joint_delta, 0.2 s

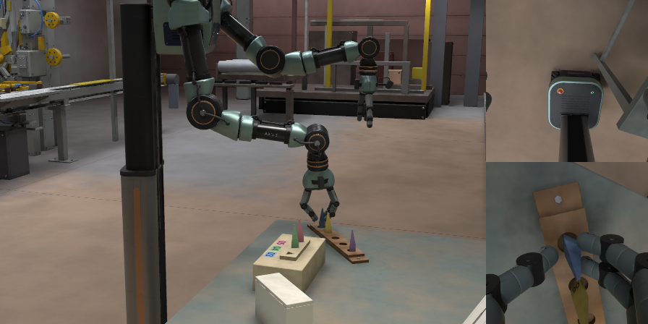R joints 3 2 79 10 -77 -10, 445 -222 869, 8 14 -99, 99 13 10, 15, tips 0 -16 145, 12 16 146, -12 16 146. L joints 43 -17 60 -13 -104 99, 614 92 1105, 0 0 -100, 0 -100 0, 126, tips 0 75 145, 12 -74 147, -12 -74 147. Torso joints 945. Base. Camera 298 -1989 1395, -4 98 -20, 100 4 0

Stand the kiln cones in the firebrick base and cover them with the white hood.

R502499481500520497495t500503501i500498500m500498500 L499500501500499500500 B500500500
